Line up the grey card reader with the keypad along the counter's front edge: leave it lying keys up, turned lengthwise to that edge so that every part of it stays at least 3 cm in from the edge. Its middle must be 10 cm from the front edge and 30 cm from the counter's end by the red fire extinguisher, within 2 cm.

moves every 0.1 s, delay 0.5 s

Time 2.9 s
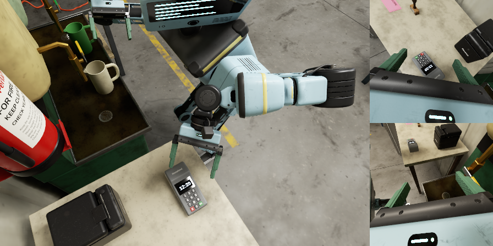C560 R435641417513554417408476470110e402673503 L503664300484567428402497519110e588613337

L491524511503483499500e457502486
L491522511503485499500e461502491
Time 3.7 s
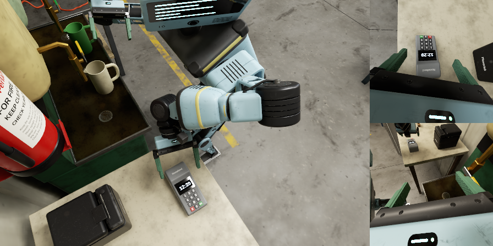C560 R435641417513554417408476470110e402673503 L495683308522572435405500468110e551613323

hold
L501505498501498500500
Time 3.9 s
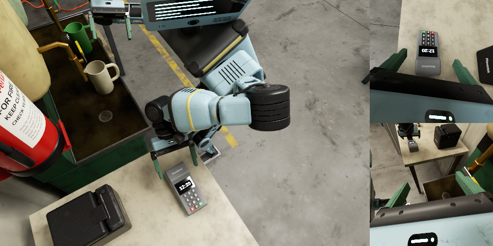C560 R435641417513554417408476470110e402673503 L494686309525573436407500463110e547613322

L503512497501494500500
L504520495501492500500
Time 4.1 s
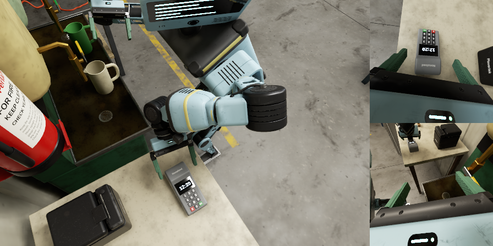C560 R435641417513554417408476470110e402673503 L494686309525573436407500463110e547613322

L505525493501492500500e493519485
L505526492500494500500e497524482
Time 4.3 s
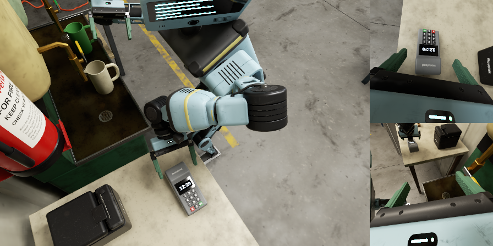C560 R435641417513554417408476470110e402673503 L494686310525573437407500463110e547613322

L505524492500497501500
L504519495
